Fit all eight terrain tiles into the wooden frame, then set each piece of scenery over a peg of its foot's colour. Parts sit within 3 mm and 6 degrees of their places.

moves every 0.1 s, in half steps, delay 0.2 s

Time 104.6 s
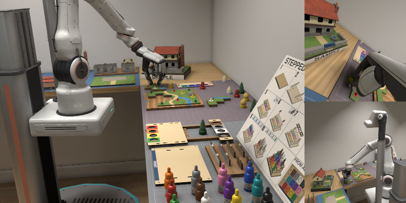C518 R499610675499600500600501502006t522546677i522587678m509561606r486557594l470555585e421483600

Rt500503500i501497500
Rt500505500i501494500
hold
Rt500505500i501494500
Rt499500500i500498500
Rt500504498i500495498m500500498r500500499l500500498
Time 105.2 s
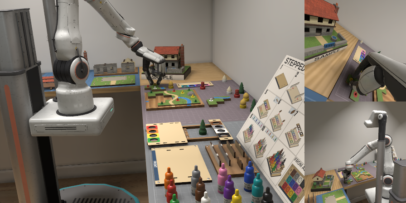C518 R498609675499600500600501502001t522550677i523582679m509561606r486557594l470555585e421483600

Rt500506498i501493497m500499495r500500496l501500496
hold
Rm500500495r500500496l501501496
Rm500500495r500500496l501501496
Rr500500496
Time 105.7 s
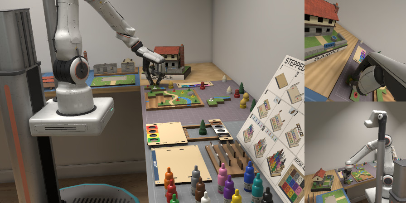C518 R498610675499600500600501502000t521549677i523581678m509561602r486557590l470555582e421483600

R499494498m500500496r500501496l500501497
R499472498m500500496r499501496l500501497
R501448493500504500500
R507442469500522500500m500501497r499501497l500501498
R514452445500542500500
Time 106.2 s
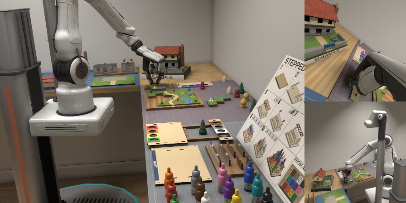C518 R498607675499600500600501502001t521549677i523581678m509561595r486558585l470557577e420482598

R520472427500556500500
R520490418500562500500m500501499r500502499
R521500414500564500500
R522500413498566501500
R522502413497568499500
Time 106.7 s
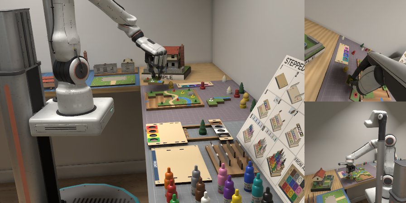C518 R502597662500600502595501468001t521549677i523581678m509562593r486558582l469558575e417482593

R521502414497566499500
R521500414497566499500
R522500413498566501500
R521502414496566502500
R518504419496560500500
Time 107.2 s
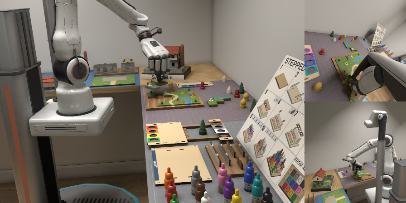C518 R507597639501600503559502419002t521549677i523581678m509563592r486560582l469558575e421482597

R514518440497546499500
R509532464497528499500
R503532481
R500524494
hold
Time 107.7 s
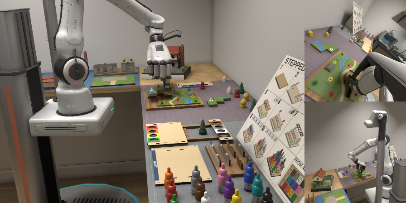C518 R513601620502600502509501400002t521549677i523581678m509563592r486560582l469558575e430484601

R499502498500502500500
hold
R499500498500500500500
hold
R499498498
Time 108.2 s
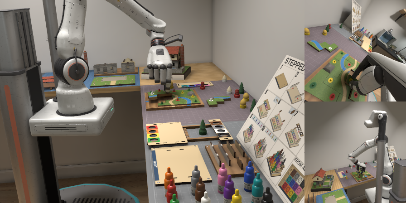C518 R513604619502600501507500400002t521549677i523581678m509563592r486560582l469558575e432484602

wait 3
R498500496501502502500
R500502494500504506500
R501504493501504508500
R500506496
R498508496
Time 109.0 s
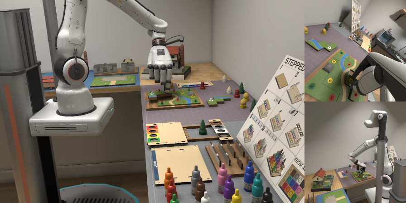C518 R513604619500600501506501400002t521549677i523581678m509563592r486560582l469558575e433484603

R499508498
R499508498
R497508499
R498506501
R498502501500502500500
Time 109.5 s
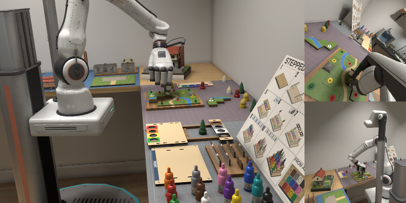C518 R513607618498600501505501400002t521549677i523581678m509563592r486560582l469558575e435485604

R498500501
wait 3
Rt501506498i501495498m500500501r500500501
Rt501502499i500499499m500500503r500498503l501498503
Rt500498500i499504500m499499510r500498509l501499505
Rt500497500i499505500m500499506r500498507l501498509
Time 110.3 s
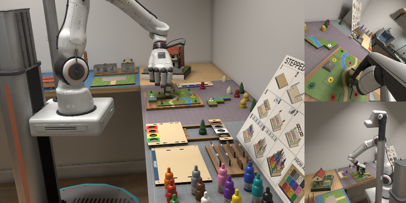C518 R512608619498600501504501400002t521549677i523581678m509563592r486560582l469558575e435485604

Ri499505500m500500504
Rm500500503r500500503l501498504
Rr500500503l500500502
Rm499500503r500500503
Rm500500503r500500502
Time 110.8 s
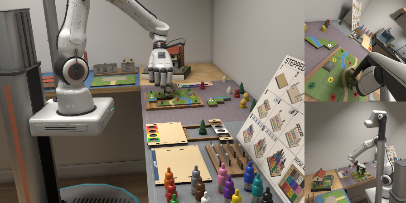C518 R512608619498600501504501400007t521547677i522586678m509563600r486557590l470555584e435485604

hold
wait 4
R497500497
hold
hold
hold
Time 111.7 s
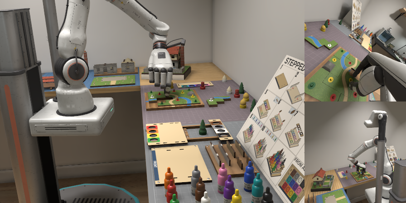C518 R512608618498600501504501400007t521546677i522587678m509562605r486557593l470556585e435485604

R501474497t500494500i499506500
R509454496t500488500i499511500
R543462489t500483500i499516500
R580482478t500486500i499514500
R599494472i500509500
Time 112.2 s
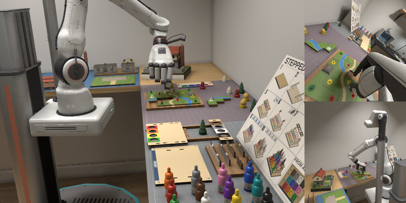C518 R514602618498600501504501400018t521539677i522594678m509562605r486557593l470556585e433485603

R603498471499502498500
R605500472
R603500473498500496500
R601500471
R601498471500500496500
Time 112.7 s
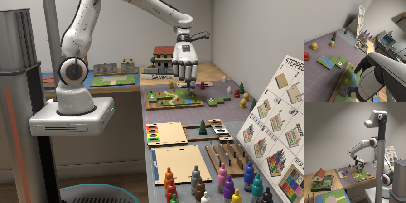C518 R542601611497600501503501400035t521528677i521606678m509562605r486557593l470556585e450490607

R601500471500502496500
R593504474
R564524482
R533540491
R512538497
